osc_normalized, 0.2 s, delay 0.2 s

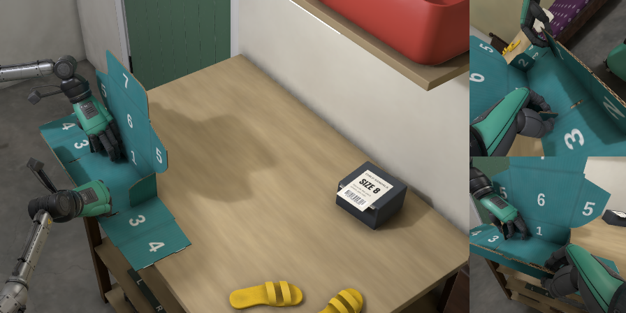R 458 -84 846, 6 51 -86, 100 0 7, 4, tips 14 36 123, 21 56 123, 4 54 126, -12 54 122, -28 55 109. L 566 108 823, 12 13 -98, -4 99 12, 23, tips 16 -41 123, 20 -53 122, 2 -104 126, -12 -107 122, -29 -105 102. Base. Camera 142 -1145 1978, 41 60 -68, 83 -56 0

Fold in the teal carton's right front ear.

[-0.029, -0.025, -0.005, -0.005, -0.059, -0.018, 0.88, -0.012, -0.048, 0.013, 0.000, 0.015, 0.004, 0.003, 0.041, 0.011, -0.001, 0.014, 0.003, -0.001, 0.008, 0.000, 0.000, 0.000, 0.000, 0.000, 0.000, 0.000, 0.85, 0.000, 0.000, 0.000, 0.000, 0.000, 0.000, 0.000, 0.000, 0.000, 0.000, 0.000, 0.000, 0.000, 0.000, 0.000, 0.000, 0.000, 0.000]
